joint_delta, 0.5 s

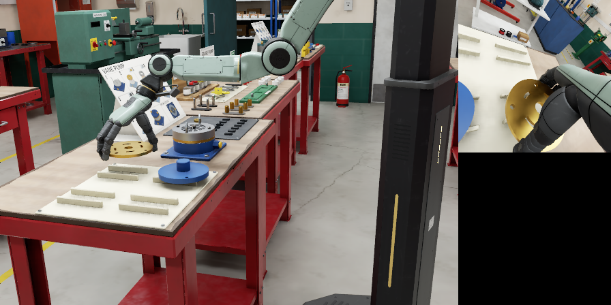R joints -35 25 67 24 -63 -42, 555 437 65, 0 1 -100, 32 95 1, 115, tips 20 -16 145, 27 135 142, 5 133 146, -17 130 143. Torso joints 813. Base. Camera -507 1352 490, 58 -76 -30, -80 -60 -2

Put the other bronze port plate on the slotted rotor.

R529377759343436794500t496526504i500485504m500489502r502493502 B500500500
